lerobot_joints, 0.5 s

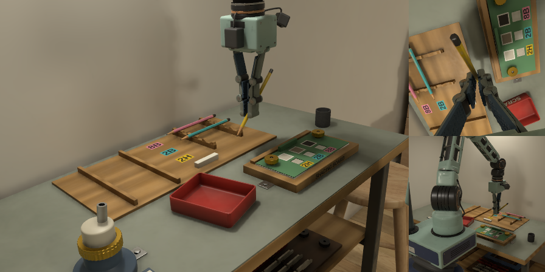R joints -30 27 -31 114 21 45 77, 465 33 111, -1 1 -100, -100 1 1, 7. Torso joints 338. Base. Camera -62 663 396, 67 -63 -39, -70 -71 -6
{"j1.pos": -29.6, "j2.pos": 27.4, "j3.pos": -31.2, "j4.pos": 113.5, "j5.pos": 20.8, "j6.pos": 45.2, "j7.pos": 76.6, "grip.pos": 5, "t1.pos": 338.0, "forward.pos": 0.0, "left.pos": 0.0, "turn_left.pos": 0.0}

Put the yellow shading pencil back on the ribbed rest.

{"j1.pos": -0.8, "j2.pos": 39.1, "j3.pos": -16.0, "j4.pos": 100.5, "j5.pos": 45.9, "j6.pos": 59.0, "j7.pos": 47.7, "grip.pos": 0, "t1.pos": 338.0, "forward.pos": -0.1, "left.pos": -0.1, "turn_left.pos": 0.0}
